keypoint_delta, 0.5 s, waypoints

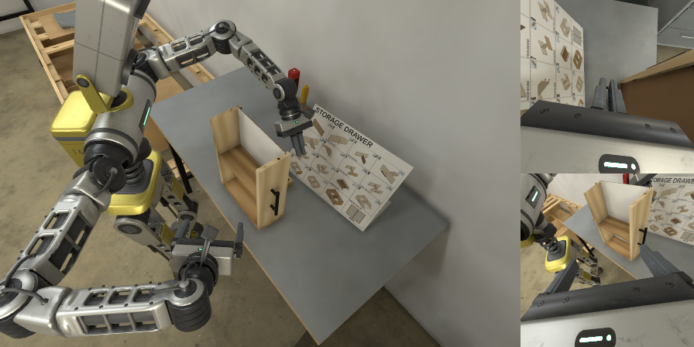R -106 590 290, 3 48 87, 100 4 -5, 110. L 133 733 635, 28 82 -49, -88 2 -48, 6. Base. Camera 1001, 0 80 60, 100 0 0

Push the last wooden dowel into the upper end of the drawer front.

R500500500 L492356440486500496478500485 B500500500
